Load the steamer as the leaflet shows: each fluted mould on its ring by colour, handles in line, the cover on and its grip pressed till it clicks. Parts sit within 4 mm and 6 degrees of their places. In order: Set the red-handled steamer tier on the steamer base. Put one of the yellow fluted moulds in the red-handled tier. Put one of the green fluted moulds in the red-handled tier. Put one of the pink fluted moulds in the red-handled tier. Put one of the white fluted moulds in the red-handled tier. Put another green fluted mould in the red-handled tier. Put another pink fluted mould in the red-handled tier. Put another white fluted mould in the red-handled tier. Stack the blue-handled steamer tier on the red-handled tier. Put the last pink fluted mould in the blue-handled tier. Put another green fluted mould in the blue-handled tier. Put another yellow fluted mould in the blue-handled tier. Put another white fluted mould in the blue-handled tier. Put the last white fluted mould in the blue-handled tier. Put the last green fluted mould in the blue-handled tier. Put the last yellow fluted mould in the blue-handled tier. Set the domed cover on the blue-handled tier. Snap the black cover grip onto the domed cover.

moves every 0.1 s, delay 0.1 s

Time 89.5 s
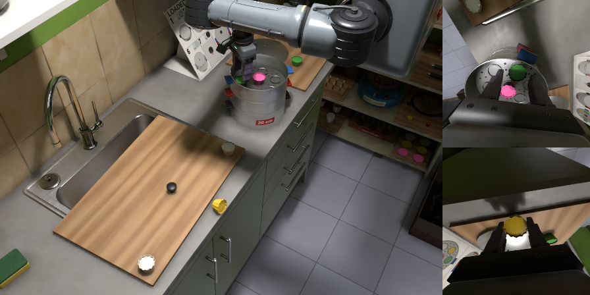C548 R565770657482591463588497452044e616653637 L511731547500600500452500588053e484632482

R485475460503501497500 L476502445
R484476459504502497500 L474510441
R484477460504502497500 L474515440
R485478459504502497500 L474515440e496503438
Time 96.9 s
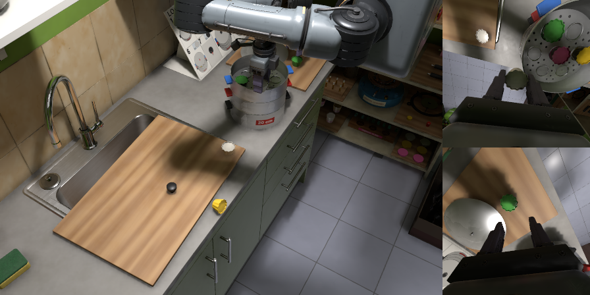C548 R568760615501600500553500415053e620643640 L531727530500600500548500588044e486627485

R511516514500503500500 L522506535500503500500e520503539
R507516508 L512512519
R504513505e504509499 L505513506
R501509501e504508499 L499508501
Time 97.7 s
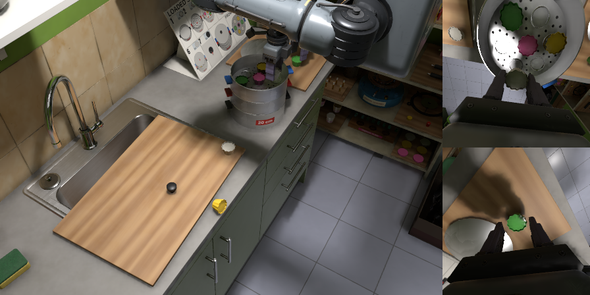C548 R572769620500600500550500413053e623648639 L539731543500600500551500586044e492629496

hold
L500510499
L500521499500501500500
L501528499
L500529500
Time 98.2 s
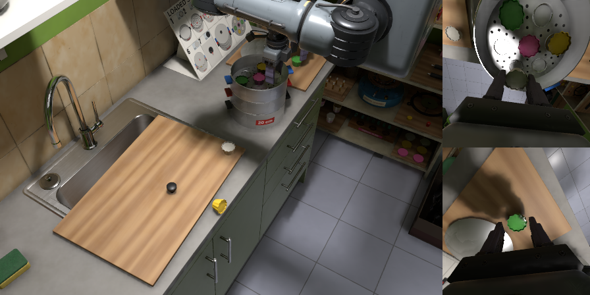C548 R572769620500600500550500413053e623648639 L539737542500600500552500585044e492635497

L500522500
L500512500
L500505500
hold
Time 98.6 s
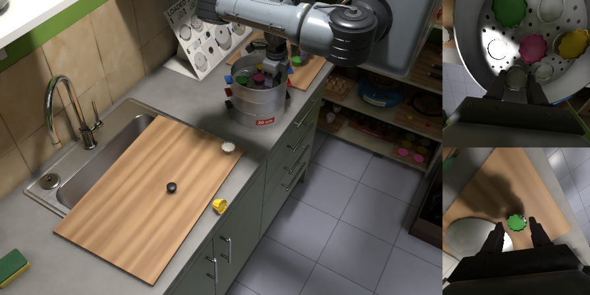C548 R572769620500600500550500413053e623648639 L539745542500600500552500585044e493639498

hold
L500500500500500500510
L500500500500500500509
hold
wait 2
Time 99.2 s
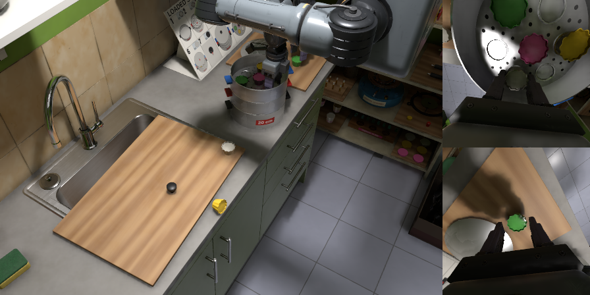C548 R572769620500600500550500413053e623648639 L539745542500600500552500585054e493639498

hold
L500496500
L500487500
L498475499
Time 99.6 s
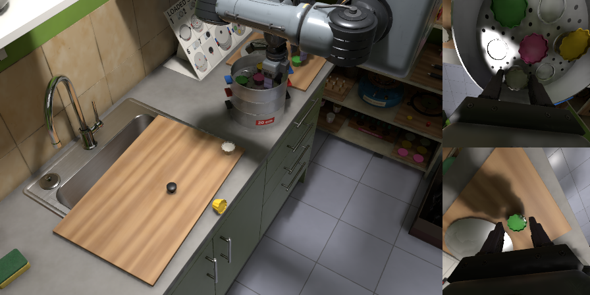C548 R572769620500600500550500413053e623648639 L539744542500600500552500585053e493638497

L496463495
L487464486e489471481
L475477473500499500500
L465493463
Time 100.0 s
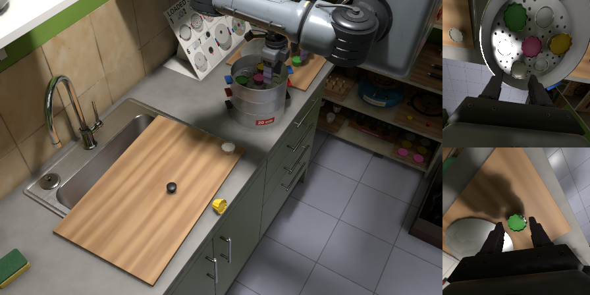C548 R572769620500600500550500413053e623648639 L535730538500600501552499585053e487627488

L460505456499498500500
L459511454
L459514454500498500500e487502440
L460520456500498500500e492503444
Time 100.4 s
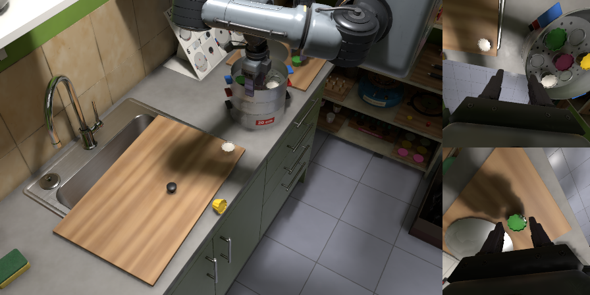C548 R572769620500600500550500413053e623648639 L517732519500600500550500587053e480627462

L462529460
L469540467500499500500
L478550475e502537472
L486552484
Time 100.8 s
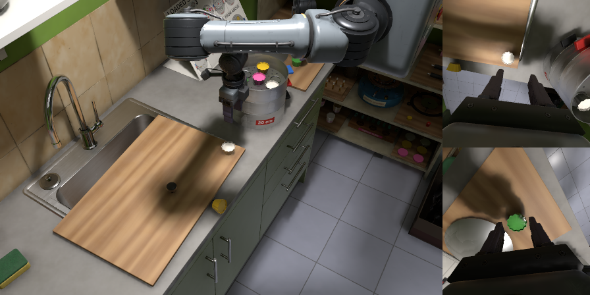C548 R572769620500600500550500413053e623648639 L502747502500600500548500588053e479637445

L493547492
L497536498e504528498
L499524500e505525497
L500512500e503513500
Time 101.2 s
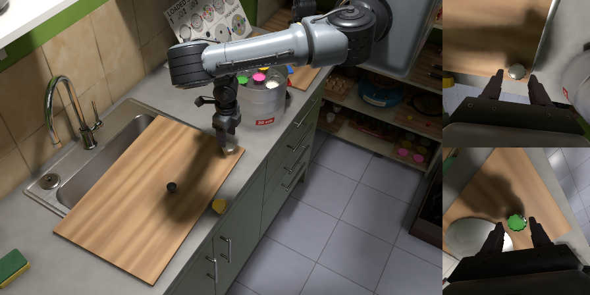C548 R572769620500600500550500413053e623648639 L499766499501600500548500588053e481650444

L499504500
hold
L501500500
hold
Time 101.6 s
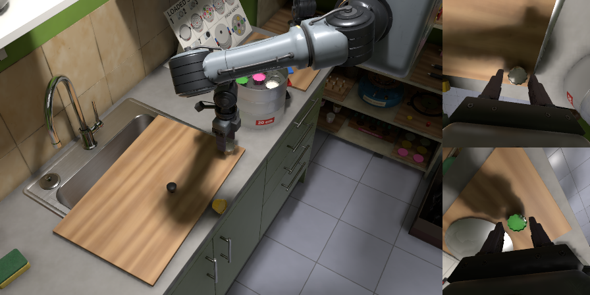C548 R572769620500600500550500413053e623648639 L499768499500600500548500588053e481651444

hold
L502507502
L504515503500499500500
L504516502
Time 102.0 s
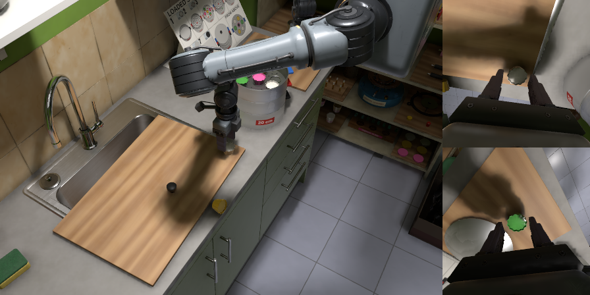C548 R572769620500600500550500413053e623648639 L499770499500600500548500588053e482653445

L501513500
L499508500
hold
hold
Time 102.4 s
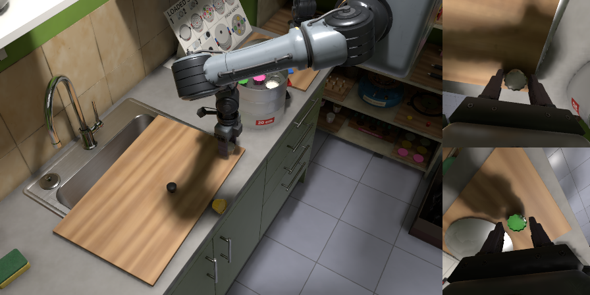C548 R572769620500600500550500413053e623648639 L500775500500600500547500588053e482656447

hold
L500500499500500500460
L500500500500500500460
L500500500500500500460
hold
L500500500500500500460
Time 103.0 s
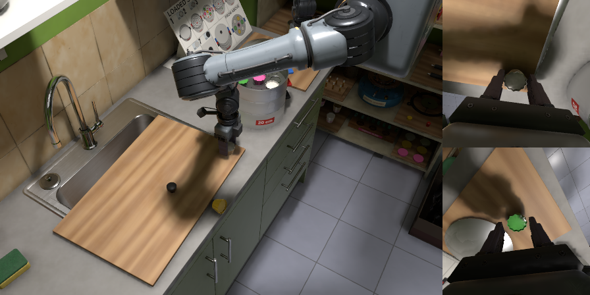C548 R572769620500600500550500413053e623648639 L500775500500600500547500588045e482656446

L500500500500500500490
L500498500500500500490
L500491500500500500490
L500480501
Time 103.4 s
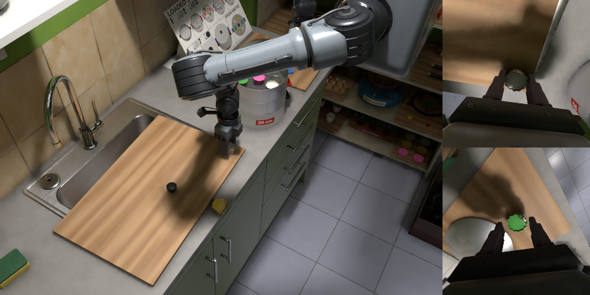C548 R572769620500600500550500413053e623648639 L500773500500600500547500588044e482655446

L501462503
L501446506499501500500e494469496
L502439511499504500500e494464502
L504439518500505500500e496466509
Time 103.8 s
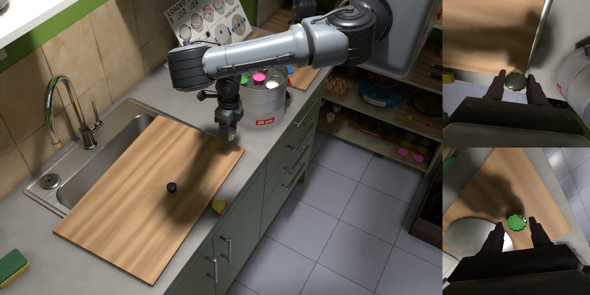C548 R572769620500600500550500413053e623648639 L501752503500600500549500587044e480642444

L508444529500506500500e497470522
L511451540499508499500e498473536
L513463551499509499500e502479550
L514477558500509500500e506488557
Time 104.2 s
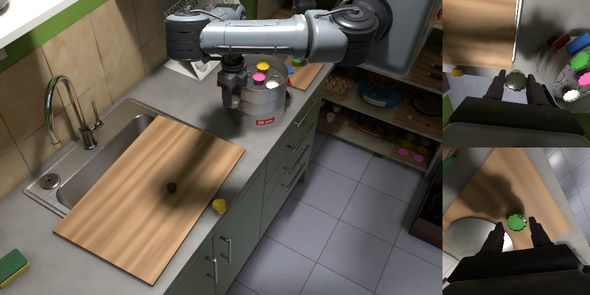C548 R572769620500600500550500413053e623648639 L505730519500600500559500581044e479631458

L516485562500508500500e512493562
L516489564500508500500e516492561
L516492564500507500500e523487562
L516494561500506500500e526489556
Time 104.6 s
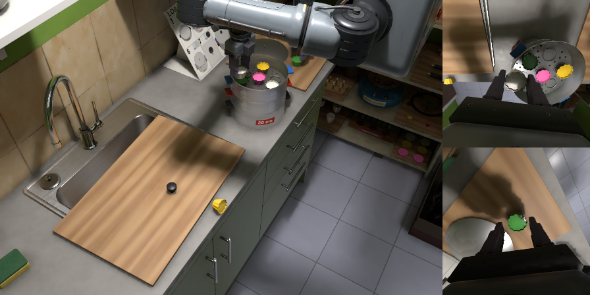C548 R572769620500600500550500413053e623648639 L512725547500600499568500573044e486626486

L513501554501505500500e526499547
L510510541501503500500
L506514523
L502515507
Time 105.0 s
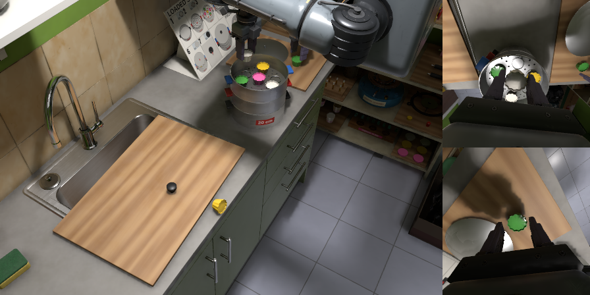C548 R572769620500600500550500413053e623648639 L516728566500600500572500570044e496628502

L499509500
hold
hold
L500500500
hold
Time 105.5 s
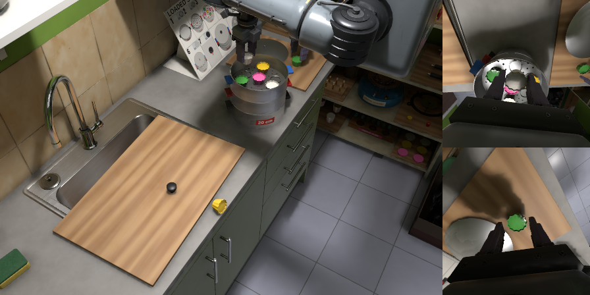C548 R572769620500600500550500413053e623648639 L516731566500600500572500570044e496630502

hold
R500503500 L500510499
R500508500 L500521499500501500500
R501513500 L501528499
R501515500501500501500 L500529500
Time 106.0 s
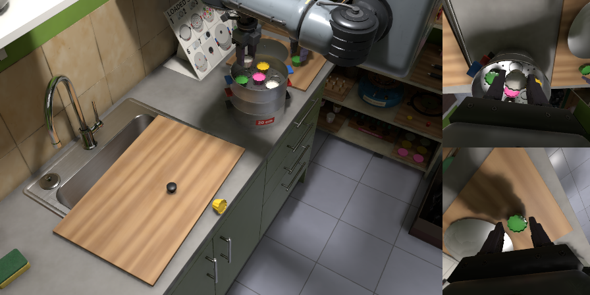C548 R572771620500600500550500413053e622650639 L516737565500600500572500569044e497635503

R500512500 L500521500
R500508499 L500512500
R499503500 L500505500
hold
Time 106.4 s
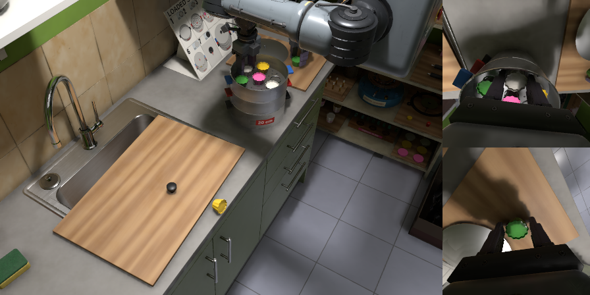C548 R572776620500600501550501413053e621652638 L516745565500600500572500569044e498639504

hold
R500500500500500500460 L500501500500500500510
R500500500500500500460 L500501500500500500509
R500500500500500500460
hold
R500500500500500500460
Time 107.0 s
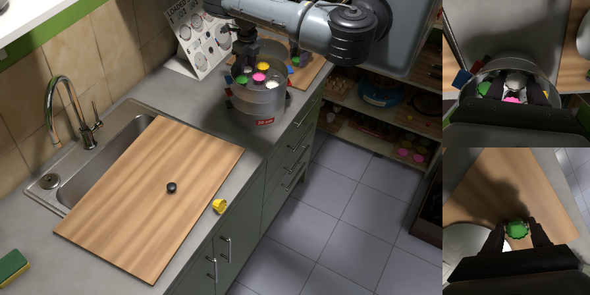C548 R572776620500600501550501413045e621652638 L516745565500600500572500569053e498639504

R500500500500500500490
R500499500500500500490 L500498500
R500495500500500500490 L500490500
R500489500 L499480498
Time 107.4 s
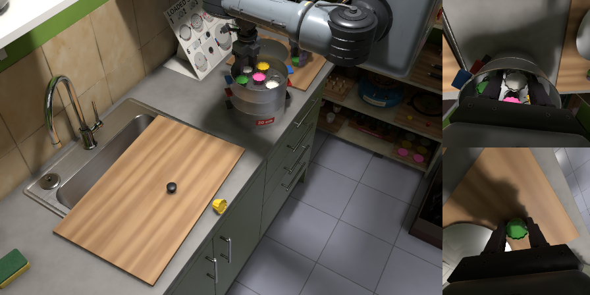C548 R572776620500600501550501413044e621652638 L516744565500600500572500569053e498639504

R499479499 L499464493500499501500
R499470497 L499452486501499502500
R497462493499501499500 L497457472502499503500e482467471
R495457488499503499500e504481503 L495472456503499504500
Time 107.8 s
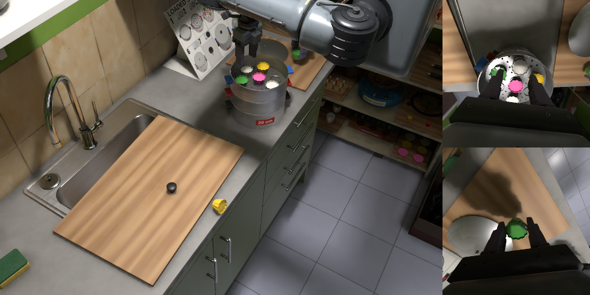C548 R572762619499600500549501413044e626646640 L516726558497600502571501570053e491626496

R492457482500504500500e499481502 L494493445503498505500
R490460478500504500500 L494511440504497506500
R488466473500504499500 L494521439505497507500
R485470467500505499500 L494523439506497508500
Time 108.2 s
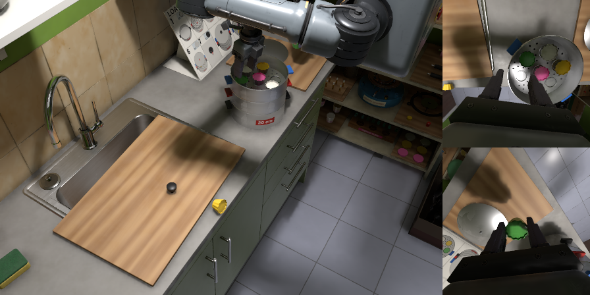C548 R567745609500600501544501410044e624639640 L513728533487599509568502573053e483625475

R482475463500506500500 L493523440506498508500
R482481461500506500500e462495494 L494523440506497508500
R481484459500505499500e458495492 L494523440506497508500e496529439
R481484460500505500500e458495490 L494522443507497508500e501532423
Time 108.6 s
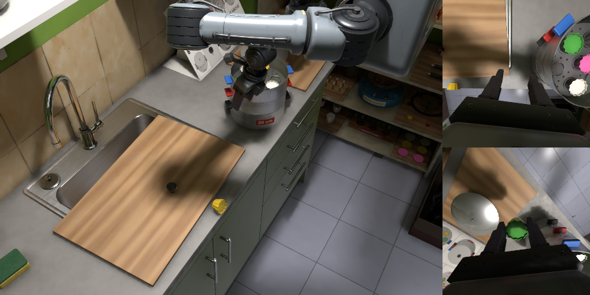C548 R561736595500600501537501407044e613637639 L511737510476596517565503576053e479631459

R486488468500504500500e467492489 L495517454506498506500e509522427
R490492478499503500500e473487491 L497512467504499505500e513512439
R492493483499503499500e478489491 L497510475503499504500e517509442
R491493482500503500500 L498510475503499503500e526508437
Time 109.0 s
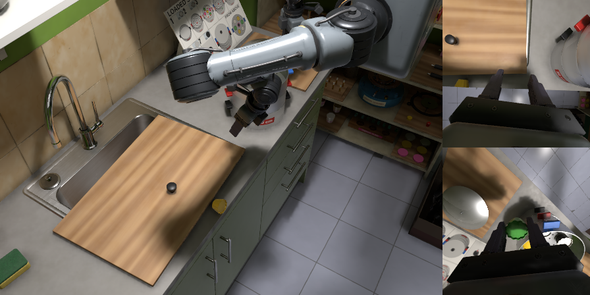C548 R554730581500600501530501405044e595632634 L509744490467591523563503578053e484642422

R492494481500502500500 L498511474503499503500e533510434
R492494482500502500500e479490489 L497510474504499503500e538508439
R492494483e478485488 L496509475504499503500e536507452
R491493482500501500500e480490488 L494508475504499504500e531507465
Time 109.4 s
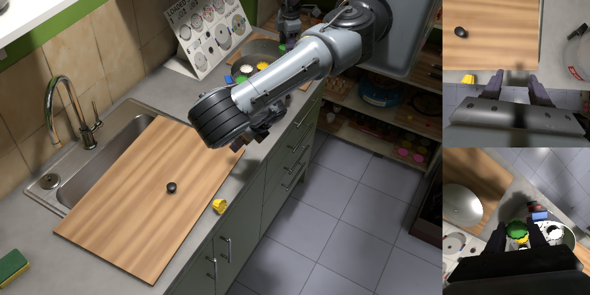C548 R551728573500600501527501404044e585629629 L508749478462589526561503580053e499645397

R491494482500502500500e482496488 L495510474504499504500e527506473
R489495477500502500500e478499485 L494514463505499505500e528502474
R487497472500502500500e474501481 L493518451506499506500e529497474
R489503474e477504482 L492522443506499506500e525494479
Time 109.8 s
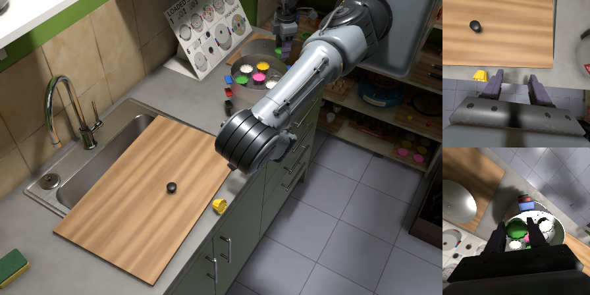C548 R546726562500600501525501403044e575628622 L506755461456584530559502581053e512646385

R492510483500501500500 L492525443506499506500e517499488
R495512492 L491526453505499505500e508504495
R499510497 L489527466
R500505501 L489523483501499501500
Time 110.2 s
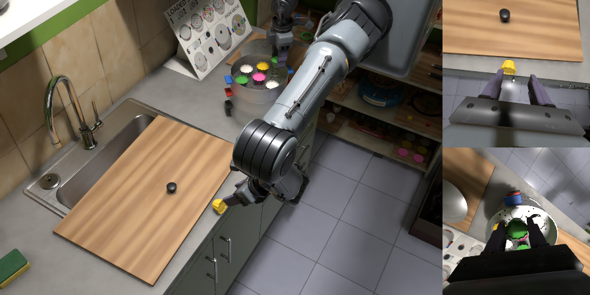C548 R544730557500600501524501403044e571631618 L502766440450579535557500582053e516647382

R500501501 L491516498
L495509503500500500500
hold
hold
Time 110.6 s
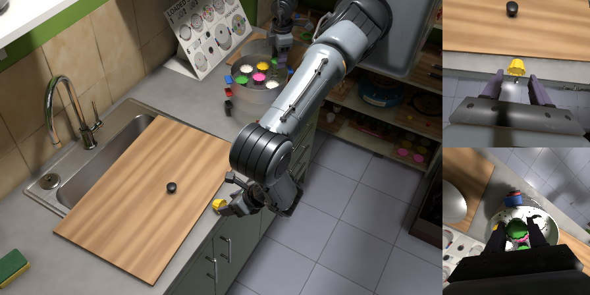C548 R544731558500600501524501403044e571631618 L499771439449579535557500582053e515650384

hold
R500510500499500500500 L498505502500500500511
R500521499 L496509503
R500528499 L493514506
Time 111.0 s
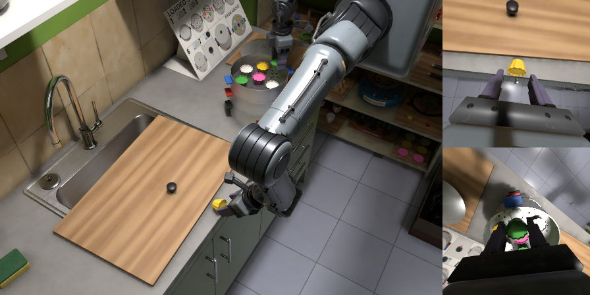C548 R544734558500600500524500403044e571633618 L498772440449579535557500582053e515651384

R500529500 L491516507
R500523501 L492513506
R500513501 L496508503
L498504501
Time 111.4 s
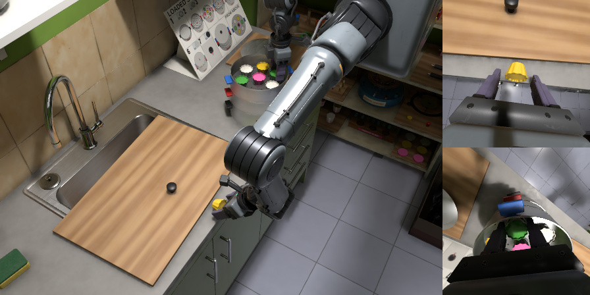C548 R544745558500600500524500403044e570641617 L495778442449579535557500582064e513656388

L499501500
hold
R500500500
R500500500500500500510 L500500500500500500460
R500500500500500500509 L500500500500500500460
L500500500500500500460
hold
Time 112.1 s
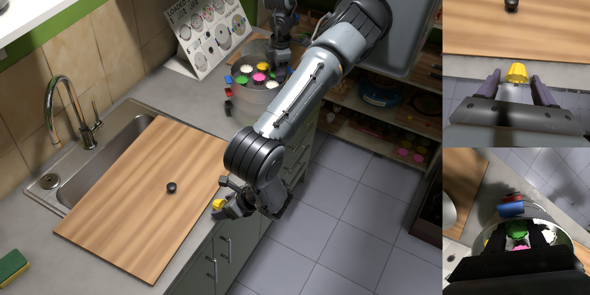C548 R544745558500600500524500403044e570642617 L495779442449579535557500582062e512657388

L500500500500500500460
L500500500500500500490
R500499500 L500499500500500500490
R500491500e499492500 L500494501500500500490
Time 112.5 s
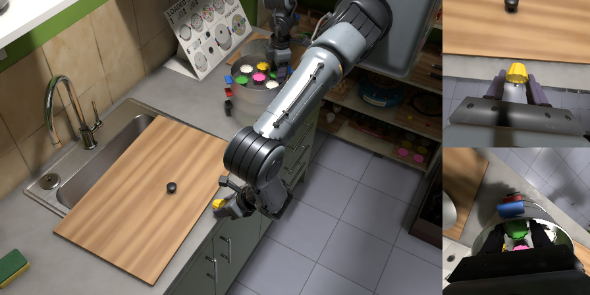C548 R544745558500600500524500403053e570642617 L495779442449579535557500582044e512657388

R500480500e500484502 L498489502499500499500
R499465502e503475505 L495486505495500493500
R499455506 L494485509490500486500
R498463518500499500500 L494488511488500482500
